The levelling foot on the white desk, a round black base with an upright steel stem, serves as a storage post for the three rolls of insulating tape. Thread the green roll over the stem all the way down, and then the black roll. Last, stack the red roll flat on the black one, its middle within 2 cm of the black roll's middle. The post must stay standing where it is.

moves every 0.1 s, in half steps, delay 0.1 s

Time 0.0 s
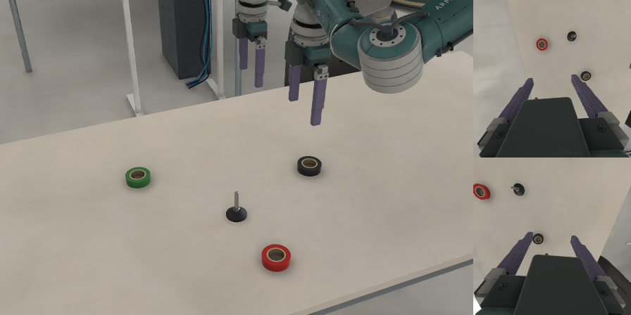C538 R507664544500600500463500593080e542612586 L530646479500600500463500593080e551591428

hold
R482502497499502504500 L498508486
R455504493496502512500 L493520463
R425506487493504519500 L490528442500504502500
R404508482490506527500 L490530430497510504500
R396508480489508533500 L492524434497518510500
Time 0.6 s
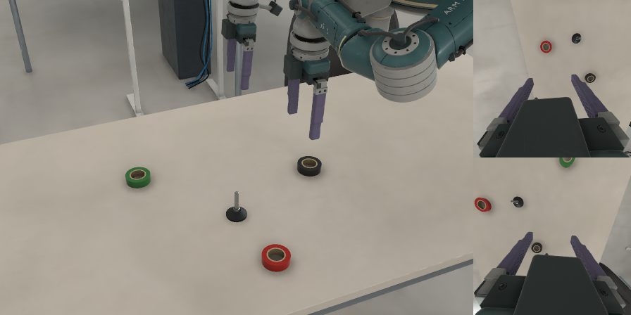C538 R496665542491600497465500594080e540612585 L529650471499600500465500594080e554592423

R395508482488508537500 L496518449496526514500
R401508485490508537500 L498512461498530516500
R403506486490508537500 L497508467498532516500
R403506484490508537500 L499508467498534516500
R403506484490508539500 L500506470497534518500
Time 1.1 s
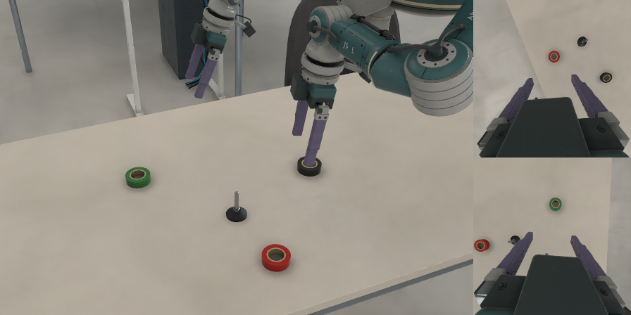C538 R471667537462592489472500596080e537615579 L528654459487599499488500599080e563591413

R399508483492508539500 L501506468499532518500
R397508483492508537500 L499506467502532516500
R403508484493508533500 L499506469502530514500
R417506486494506527500 L500506472502524512500
R439504489497504520500 L501504480502518510500
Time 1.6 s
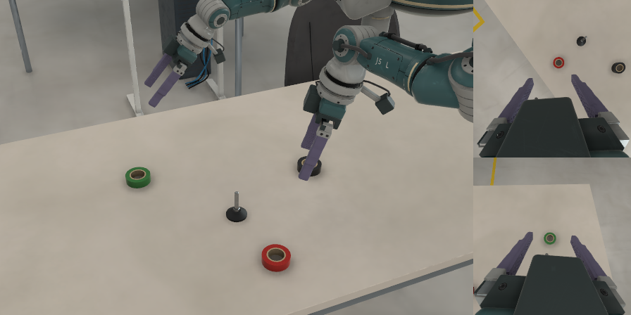C538 R446669532436576486479500598080e533618569 L528656451473596504517500599080e575589405

R463502492498502512500 L500504486501510506500
R482502497 L501502492
L501502496500502500500
R498500500
hold
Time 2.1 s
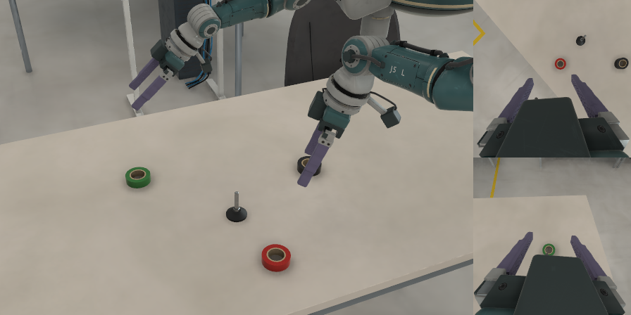C538 R439670531431571486480500598080e530618563 L528656449470595507524500597080e581587402

hold
E500503
E500520
E500551
E500585
E500612
E500624
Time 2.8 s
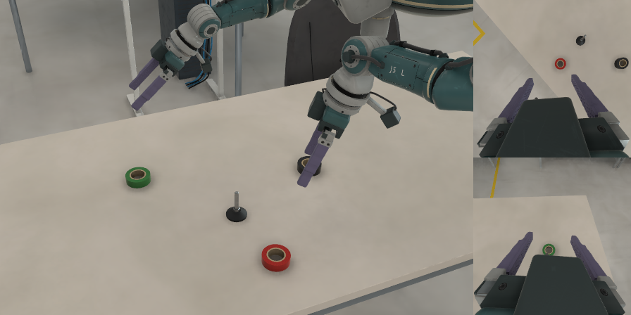C538 R439670531431571486480500598080e530618563 L528656449470595507524500597080e581587402

E500619
E500596
E500561
hold
hold
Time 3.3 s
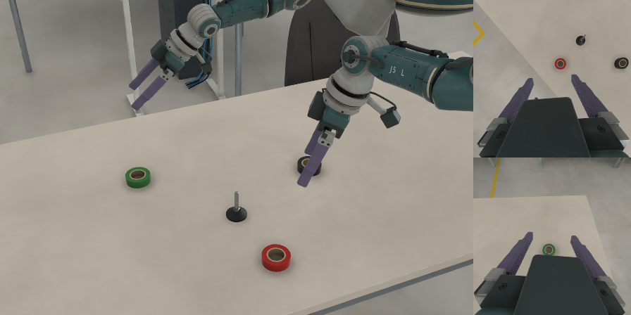C538 R439670531431571486480500598080e530618563 L528656449470595507524500597080e581587402

hold
hold
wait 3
R500504500 L500504500
R500514500e500516500 L500514500e498510500
R500528500e500530500 L500528500e496524499
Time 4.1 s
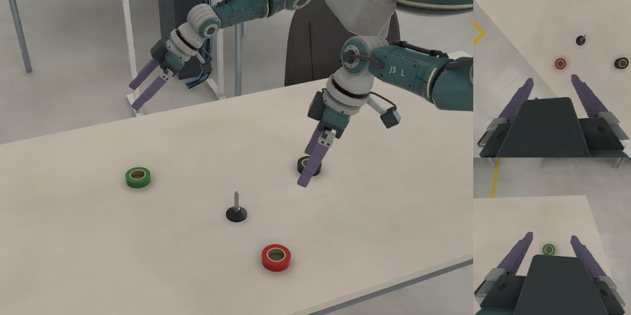C538 R439670531431571486480500598080e530619563 L528657449470595507524500597080e581588402

R500540500e500542502 L500538500e498538500
R500546500e500544500 L500546500e500546500
R500556500e501546496 L500556500e500552502
R500552500e501546496 L500552500e500548502
R500550500e500546498 L500550500e500548500
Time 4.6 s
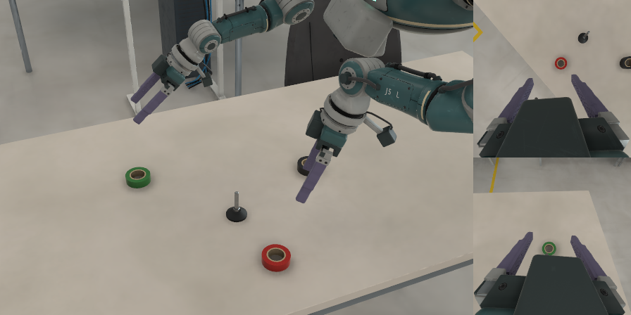C538 R439681531431571486480500598080e530627563 L528667449470595507523500597080e580597402

R500546500e500546500 L500546500e500546500
R500546500e500546500 L500546500e500546500
R500546500e500546500 L500546500e500546500
R500546500e500546500 L500546500e500546500
R500542500e500544500 L500542500e500544500
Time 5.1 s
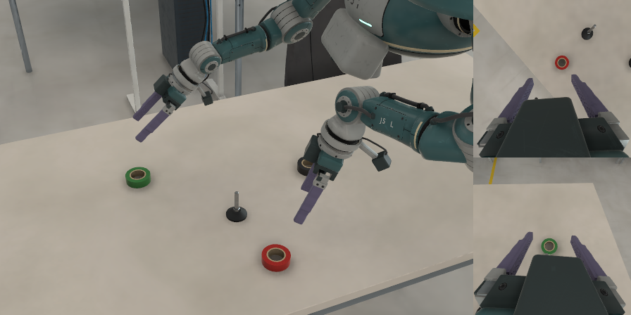C538 R439694531431571486480500598080e530641563 L528680449470595507524500597080e580611403

R500542500e500544500 L500542500e500544500
R500544500e500544500 L500544500e500544500
R500544500e500544500 L500544500e500544500
R500544500e500544500 L500544500e500544500
R500544500e500544500 L500544500e500544500
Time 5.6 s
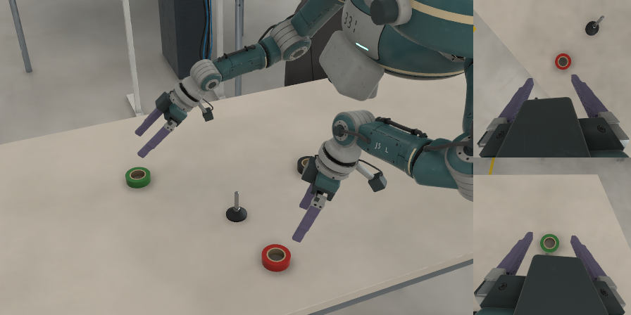C538 R439705531431571486480500598080e530653563 L528691449470595507524500597080e580622403

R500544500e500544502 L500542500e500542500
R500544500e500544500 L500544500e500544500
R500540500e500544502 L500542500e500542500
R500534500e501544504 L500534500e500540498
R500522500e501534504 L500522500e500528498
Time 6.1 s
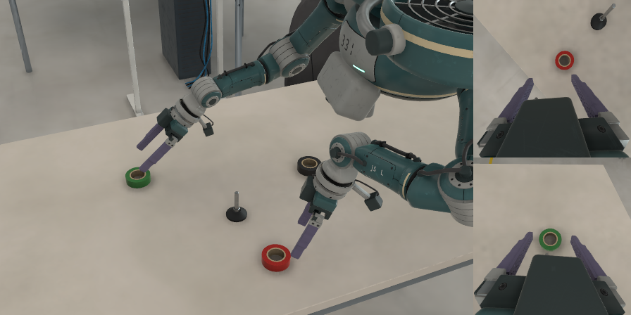C538 R439716531431571486480500598080e530664563 L528702449470595507524500597080e580633402

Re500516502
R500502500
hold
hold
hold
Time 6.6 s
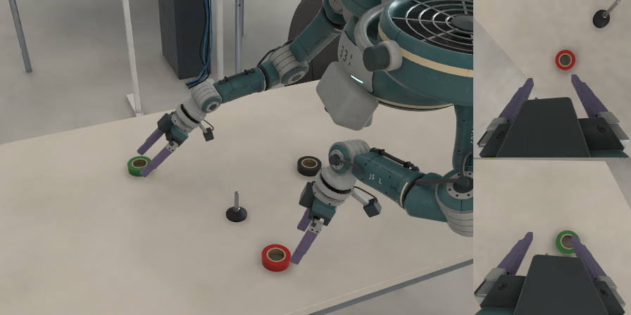C538 R439718531431571486480500598080e530666563 L528704449470595507524500597080e580635402

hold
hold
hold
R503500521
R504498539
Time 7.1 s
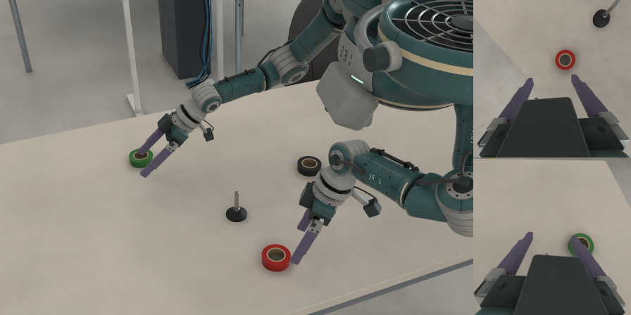C538 R439718531431571486480500598080e530666563 L528704449470595507524500597080e580635402

R506498552
R505498545
R505500533 L500500500
R503500521
R500500510
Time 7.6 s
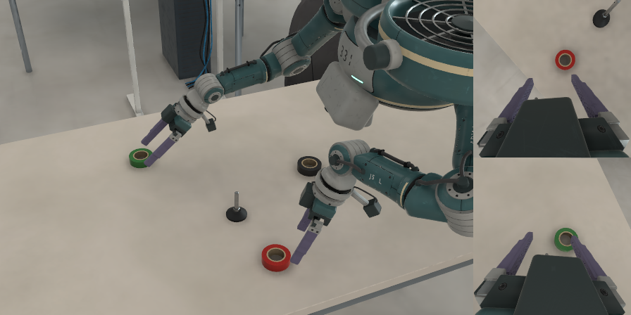C538 R441718541431571486480500598080e532664571 L528704449470595507524500597080e580635402

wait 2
R500500500
hold
R499500508
R498500524
R499500534
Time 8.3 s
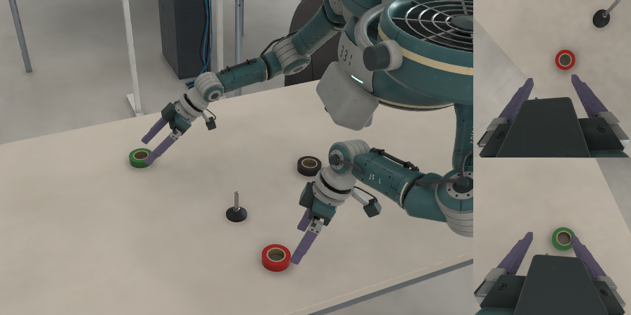C538 R440717544431571486480500598080e532664573 L528704449470595507524500597080e580635402

R501500536
R500500530
R499500522
R500500512
hold
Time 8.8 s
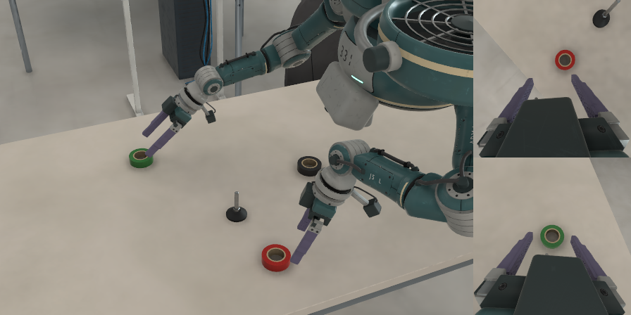C538 R440717551431571486480500598080e533662576 L528704449470595507524500597080e580635402

hold
hold
R492518499
R484534498
R478544497
R481542495
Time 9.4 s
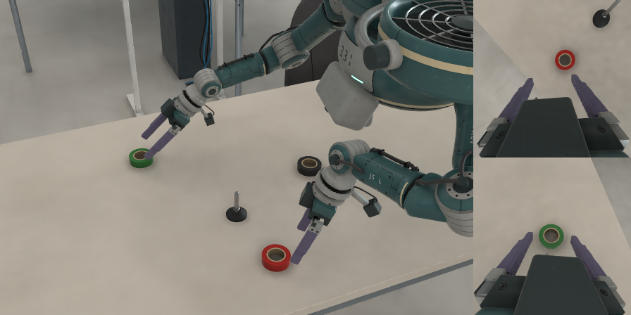C538 R439721551431571486480500598080e531662574 L528704449470595507524500597080e580635402

R486532498
R490520499
hold
R498502500
hold
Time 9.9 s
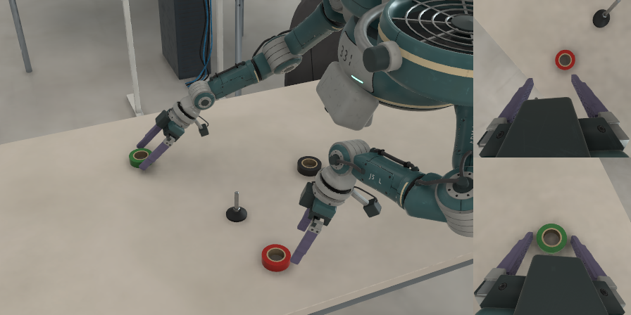C538 R435728550431571486480500598080e526662568 L528704449470595507524500597080e580635402

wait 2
R500500500500500500460
R500500500500500500460
R500500500500500500460
R500500500500500500460
R500500500500500500460
R500500500500500500490
